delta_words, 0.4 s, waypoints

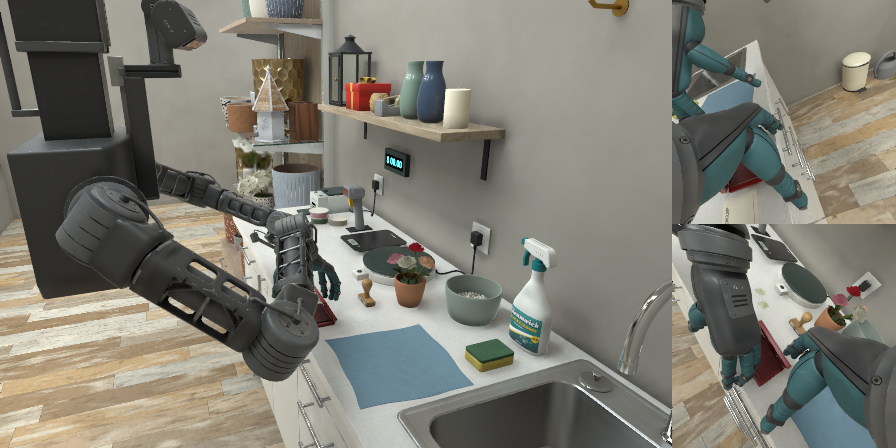R -60 569 1057, -11 99 -11, 66 15 74, 96, tips 15 -12 123, 22 102 125, 4 106 125, -13 107 122. L -149 625 1128, -17 98 -1, -44 -7 89, 96, tips 15 12 123, 21 -106 124, 4 -108 125, -14 -107 122. Base. Camera 1571, 0 33 94, 100 0 0

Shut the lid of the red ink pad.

R left 31 down 40 near 11 tipaway 0t500500500i499503499m500500500r500500500 L left 23 up 36 away 20 tipaway 0t500500500m500501500r502501500 B500500500
